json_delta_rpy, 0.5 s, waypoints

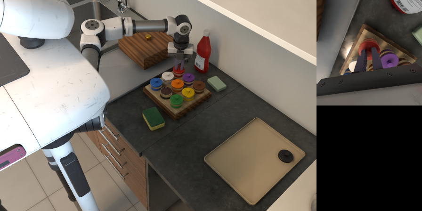R 778 146 83, 0 0 -100, 70 -72 0, 14. Base. Camera 52 -574 951, 43 51 -75, 77 -63 1

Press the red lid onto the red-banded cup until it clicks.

{"arm": {"position": {"x": -0.1, "y": 0.0, "z": -3.9}, "grip": 0.31}}
